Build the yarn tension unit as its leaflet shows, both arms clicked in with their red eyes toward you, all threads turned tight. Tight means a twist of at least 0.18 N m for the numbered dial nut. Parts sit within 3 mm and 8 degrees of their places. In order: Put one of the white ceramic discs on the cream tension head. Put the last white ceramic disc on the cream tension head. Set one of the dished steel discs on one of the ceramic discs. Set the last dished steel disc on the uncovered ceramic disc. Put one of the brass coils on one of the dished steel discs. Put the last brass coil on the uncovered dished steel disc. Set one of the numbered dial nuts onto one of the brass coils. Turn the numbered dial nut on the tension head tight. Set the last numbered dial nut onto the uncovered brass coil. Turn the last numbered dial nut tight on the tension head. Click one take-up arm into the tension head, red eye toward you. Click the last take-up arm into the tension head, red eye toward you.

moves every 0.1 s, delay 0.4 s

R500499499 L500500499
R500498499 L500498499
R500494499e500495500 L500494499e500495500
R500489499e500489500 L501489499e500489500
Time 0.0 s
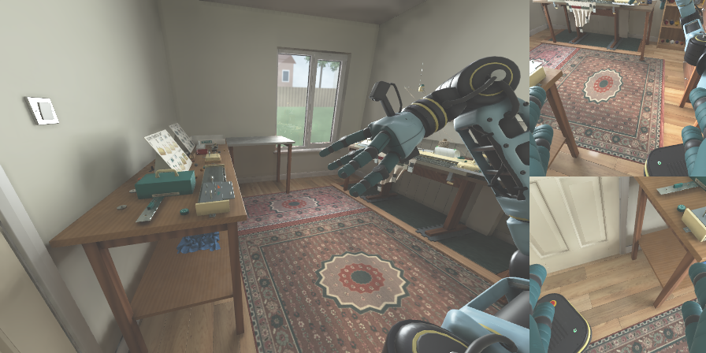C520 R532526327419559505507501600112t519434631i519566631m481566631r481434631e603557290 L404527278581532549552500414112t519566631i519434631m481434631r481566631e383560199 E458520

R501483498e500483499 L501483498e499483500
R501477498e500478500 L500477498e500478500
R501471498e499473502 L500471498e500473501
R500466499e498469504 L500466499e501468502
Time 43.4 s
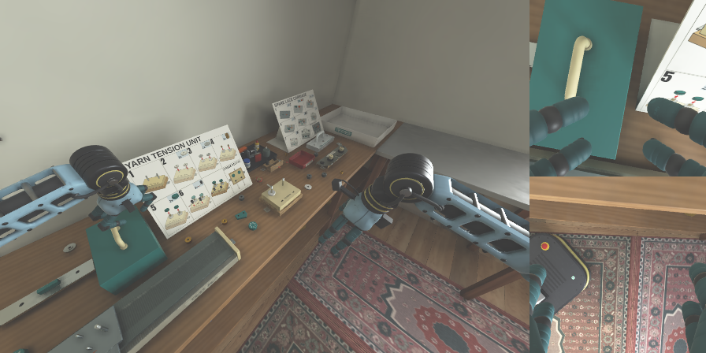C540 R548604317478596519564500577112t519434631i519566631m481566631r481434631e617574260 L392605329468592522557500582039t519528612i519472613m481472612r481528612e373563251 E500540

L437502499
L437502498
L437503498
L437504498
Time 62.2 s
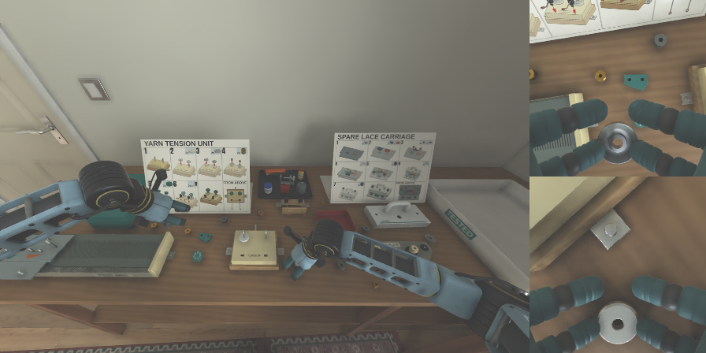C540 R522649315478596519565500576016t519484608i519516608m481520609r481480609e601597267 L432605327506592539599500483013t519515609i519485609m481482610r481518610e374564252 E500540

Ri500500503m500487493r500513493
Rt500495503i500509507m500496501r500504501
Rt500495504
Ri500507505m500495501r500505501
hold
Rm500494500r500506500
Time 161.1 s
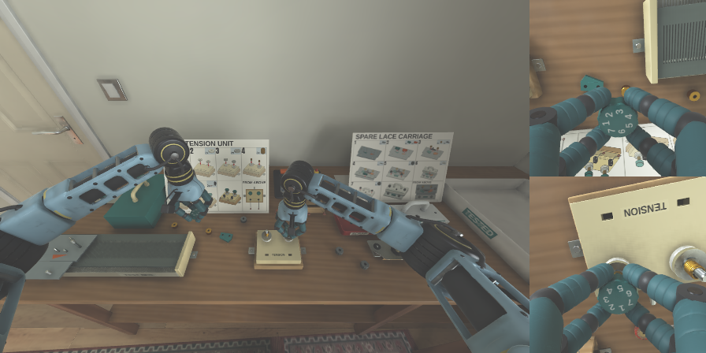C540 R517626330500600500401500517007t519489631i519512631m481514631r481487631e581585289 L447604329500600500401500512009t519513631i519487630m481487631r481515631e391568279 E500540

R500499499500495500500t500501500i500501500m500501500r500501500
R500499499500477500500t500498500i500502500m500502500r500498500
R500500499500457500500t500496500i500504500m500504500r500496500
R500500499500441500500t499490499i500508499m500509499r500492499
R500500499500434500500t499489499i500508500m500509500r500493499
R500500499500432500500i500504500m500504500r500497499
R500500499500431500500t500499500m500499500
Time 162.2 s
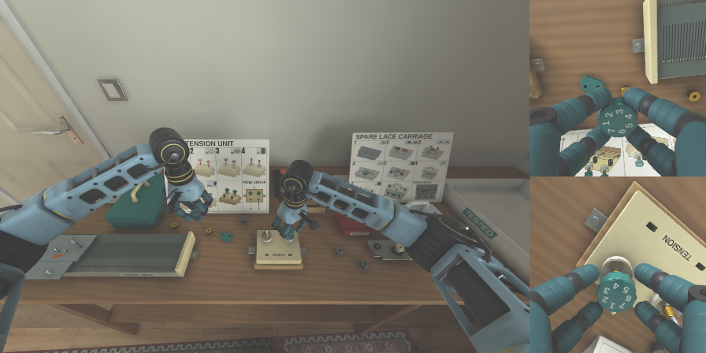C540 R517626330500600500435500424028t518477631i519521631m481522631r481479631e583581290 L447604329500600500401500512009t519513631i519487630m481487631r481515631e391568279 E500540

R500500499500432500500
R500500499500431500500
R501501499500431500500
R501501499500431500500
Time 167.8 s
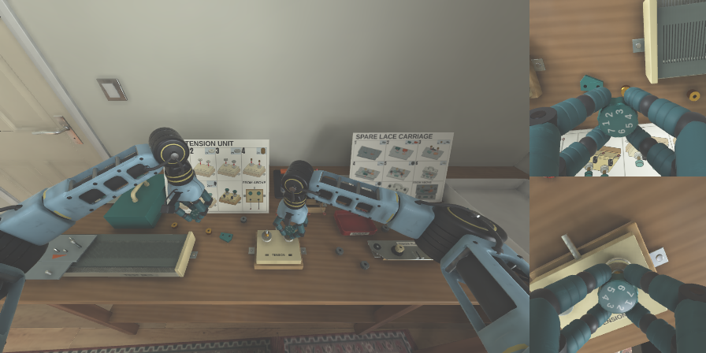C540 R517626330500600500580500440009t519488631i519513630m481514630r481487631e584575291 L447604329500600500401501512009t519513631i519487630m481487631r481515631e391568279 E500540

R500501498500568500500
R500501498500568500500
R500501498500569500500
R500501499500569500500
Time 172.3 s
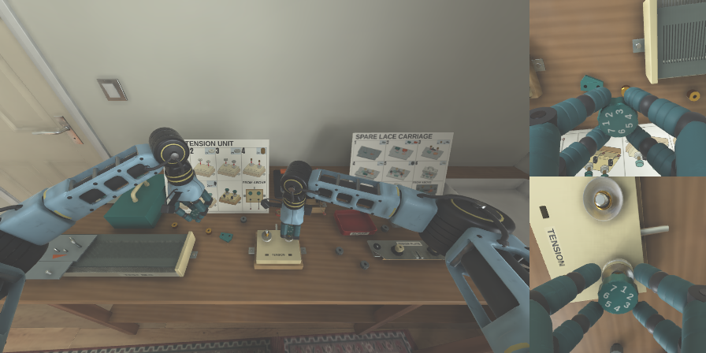C540 R517626330500600500484500599025t519479631i519521631m481521631r481479631e584569293 L447604329500600500401500512009t519513631i519487631m481487631r481515631e392568279 E500540

R501501499500476500500
hold
hold
hold
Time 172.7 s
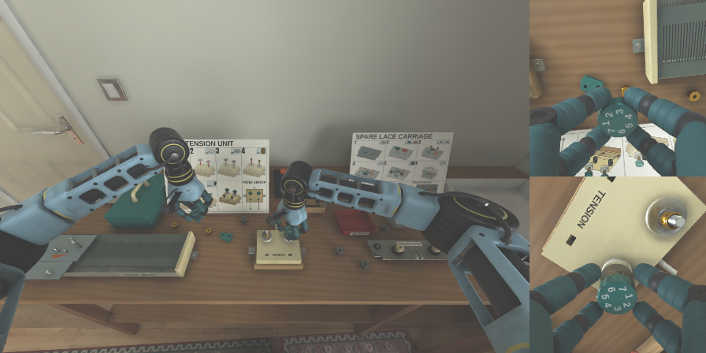C540 R517626330500600501426500567025t519479631i519521631m481521631r481479631e585568293 L447604329500600500401501512009t519513631i519487630m481487631r481515631e392568279 E500540

R500500499499501500500t500504500i500495500m500496500r500505500
R500500499499502500500
R500501499499503500500t500504500i500495500m500496500r500505500
R501501499500504500500t500504500i500495500m500496500r500505500
R501501499500504500500t500504500i500495500m500496500r500501500
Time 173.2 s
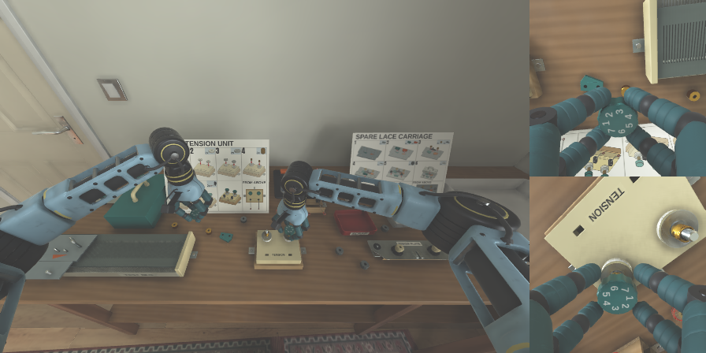C540 R517627330500600500424500565024t519480631i519520631m481520631r481480631e585568293 L447604329500600500401500512009t519513631i519487631m481487631r481515631e392568279 E500540

R501501499500506500500t500504500i500495500m500496500
R500501499500521500500t500504500i500499500m500501500
R500501499500540500500t499502499i500496498m500496498r500506498
R501501499500556500500t499504498i500492497m500492497r500510497
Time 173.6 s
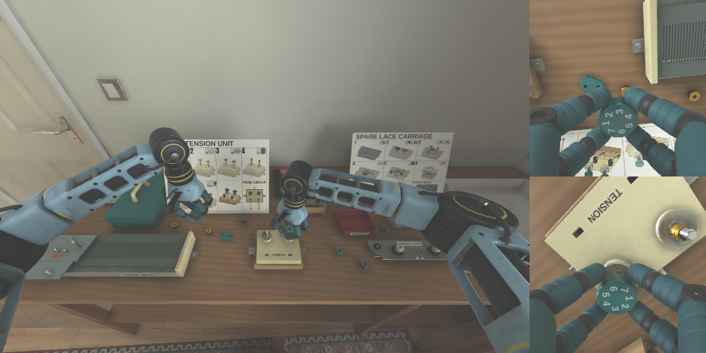C540 R517626330500600499426500567014t519485631i519514631m481516631r481484631e584568293 L447604329500600500401500512009t519513631i519487630m481487631r481515631e391568279 E500540

R501501499500564500500
R501500498500567500500
R500500498501569500500t500503499
R500500498501569500500
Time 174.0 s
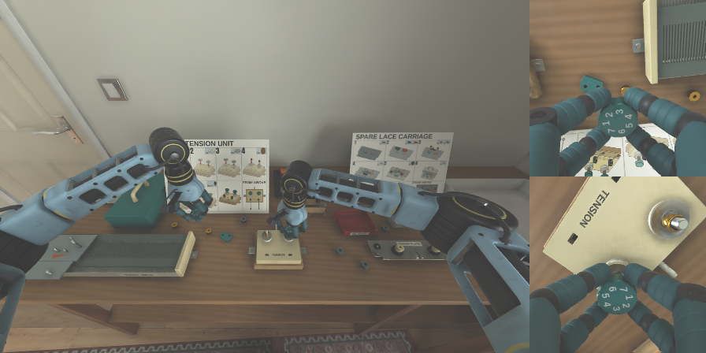C540 R517627330500600499457501590008t519488630i519512631m481515631r481486631e584569293 L447604329500600500401501512009t519513631i519487630m481487631r481515631e392568279 E500540

R500500498500569500500r500507497
R501500498500568500500
R501500498500569500500
R500500498500569500500
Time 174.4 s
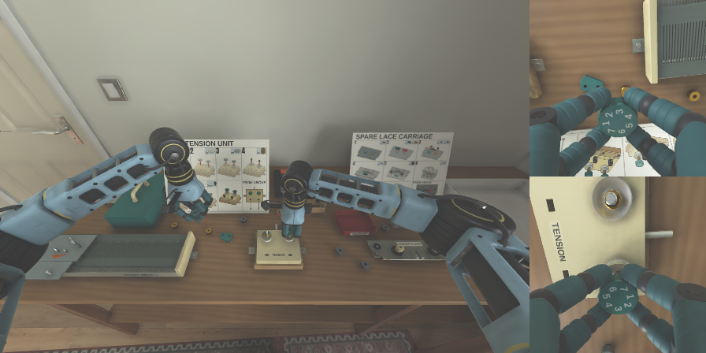C540 R517627329500600499526501596007t519488630i519511631m481515631r481487631e585570292 L447604329500600500401501512009t519513631i519487630m481487631r481515631e392568279 E500540

R500500498500569500500
R500500498500568500500
R500500498500568500500
R500500498501569500500
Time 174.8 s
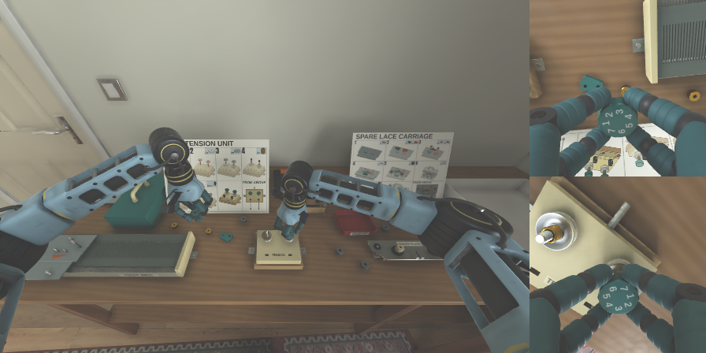C540 R517627329500600500589501546007t519488630i519511631m481515631r481487631e585572292 L447604329500600500401501512009t519513631i519487631m481487631r481515631e392568279 E500540

R500500498500569500500
R500500498500569500500
R499500498500569500500
R499500498500569500500
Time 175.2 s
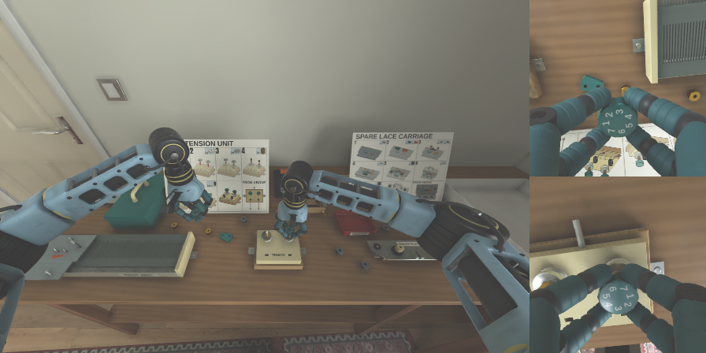C540 R517627330499600500594501467007t519488630i519511631m481514631r481487631e584574291 L447604329500600500401500512009t519513631i519487630m481487631r481515631e391568279 E500540

R499500498500568500500
R499500498500568500500
R499500498500568500500
R499500498500569500500
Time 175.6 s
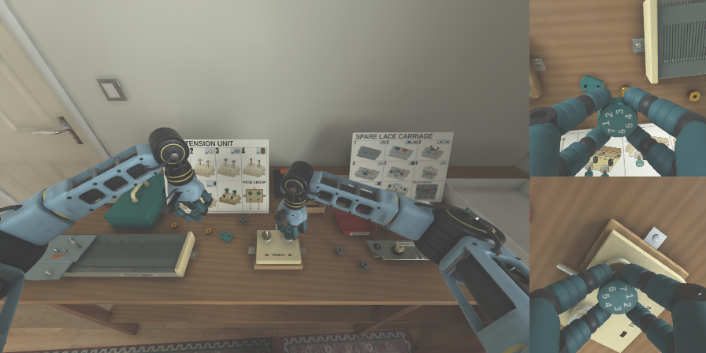C540 R517627330500600500530500405007t519488630i519511631m481514630r481487631e584577291 L447604329500600500401500512009t519513631i519487631m481487631r481515631e391568279 E500540

R499500499500569500500e495511498
R499500499500569500500
R500500499500569500500
R500500499500569500500
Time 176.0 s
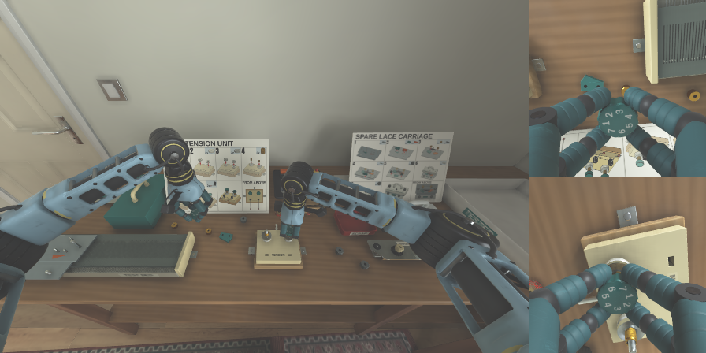C540 R517627329500600500460500408007t519488630i519511631m481514630r481487631e583579290 L447604329500600500401500512009t519513631i519487630m481487631r481515631e391568279 E500540

R500500499500565500500
R500500499501546500500
hold
hold
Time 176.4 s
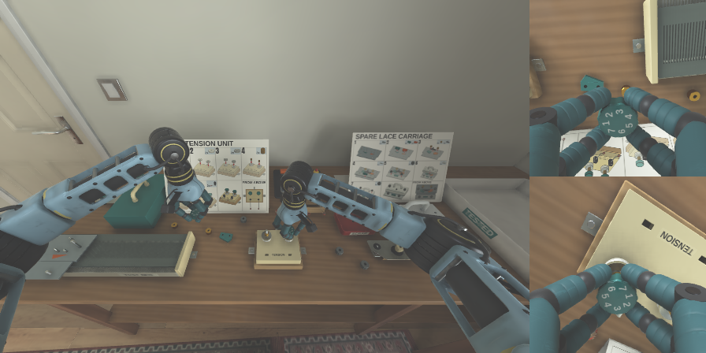C540 R517627329500600500406500467007t519488630i519510631m481514630r481486631e581584289 L447604329500600500401500512009t519513631i519487630m481487631r481515631e391568279 E500540

R500500499500501500500t500501499i500497498m500496498r500505498
hold
hold
R500500499500499500500t500499500i500500499m500499500r500503499
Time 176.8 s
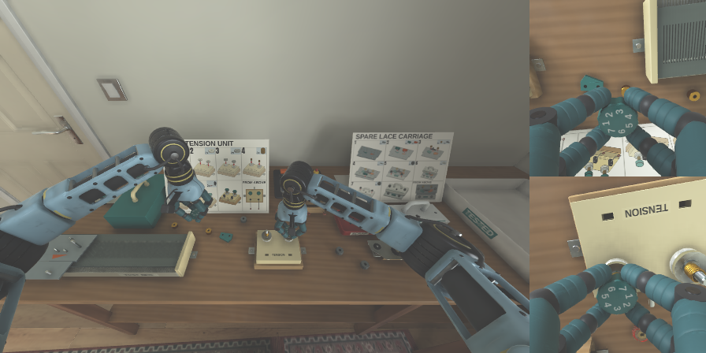C540 R517627330500600500401500517007t519488630i519510631m481514630r481486631e581585289 L447604329500600500401500512009t519513631i519487631m481487631r481515631e391568279 E500540

R501500499500495500500t500496501i500506501m500503501r500497500
R501500499500477500500t500493501i500509501m500506501r500494500
R501500498500456500500t500493501i500509501m500506501r500494500
R500500499500440500500m500505500r500495500
R500500499500434500500r500498500
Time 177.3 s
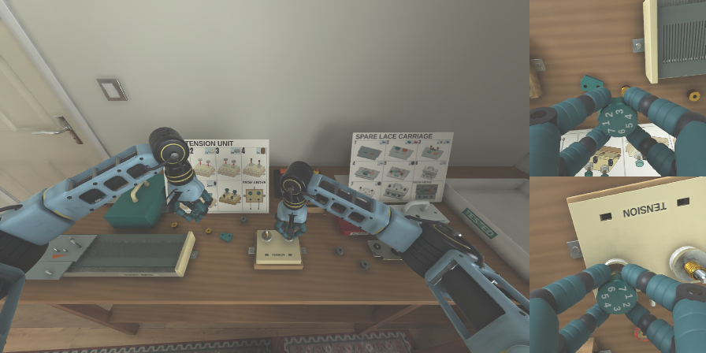C540 R517627330500600500401500516010t519486630i519512630m481515631r481485631e581585289 L447604329500600500401500512009t519513631i519487630m481487631r481515631e391568279 E500540

R500501499499432500500i500501500m500501500
R501501499500432500500
R501501499500431500500
R501500499500431500500
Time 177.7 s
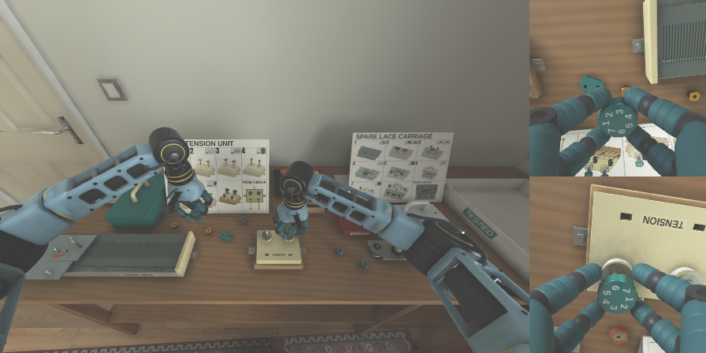C540 R517627330500600500410500457026t519479631i519521631m481521631r481479631e582582290 L447604329500600500401500512009t519513631i519487630m481487631r481515631e391568279 E500540

R500500499500431500500
R500500499500432500500
R500501499500432500500t500501500
R501501499500432500500
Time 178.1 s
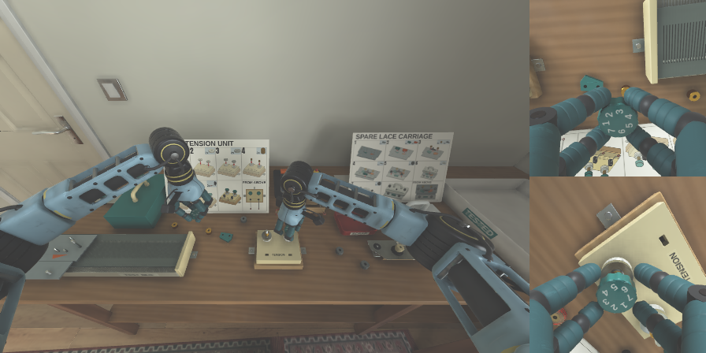C540 R517627329500600500461500408026t519479631i519521631m481521631r481479631e583579291 L447604329500600500401501512009t519513631i519487630m481487631r481515631e392568279 E500540

R501501499500431500500
R501500499500431500500
R500500499500431500500
R501500499500432500500
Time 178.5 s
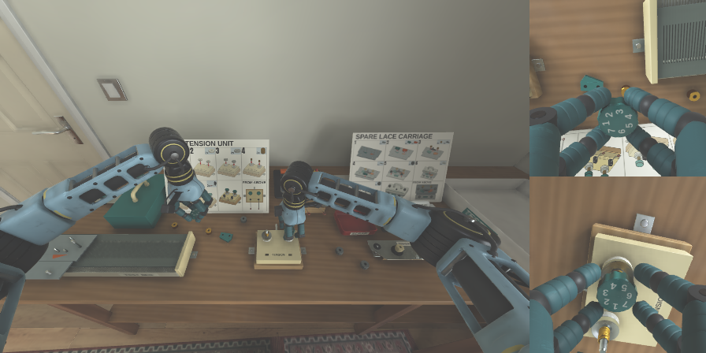C540 R517627330500600500540500409026t519479631i519521631m481521631r481479631e584576291 L447604329500600500401501512009t519513631i519487630m481487631r481515631e392568279 E500540

R500500499500432500500
R501501499500432500500
R501501499500431500500
R501500499500431500500
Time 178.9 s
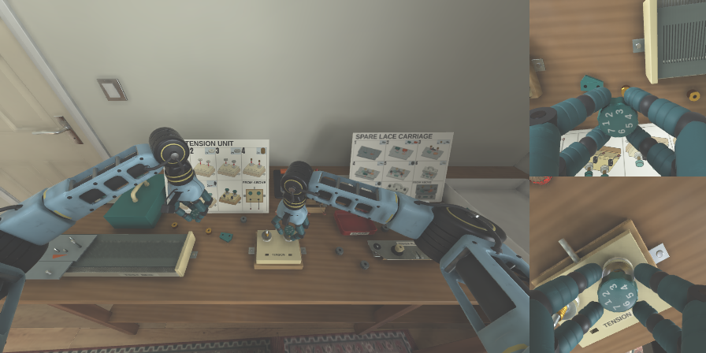C540 R517627330500600500597500477025t519480631i519521631m481521631r481479631e584574292 L447604329500600500401500512009t519513631i519487630m481487631r481515631e392568279 E500540

R500500499500431500500
R500500499500432500500
R500500499500432500500
R501501499499432500500
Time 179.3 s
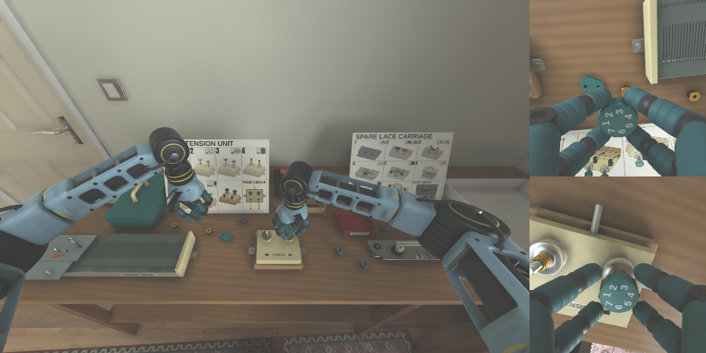C540 R517627330500600500588500547025t519480631i519521631m481521631r481479631e584572292 L447604329500600500401500512009t519513631i519487630m481487631r481515631e392568279 E500540

R501501499499431500500
R501501499499431500500
R500500500500431500500
R500500500500435500500
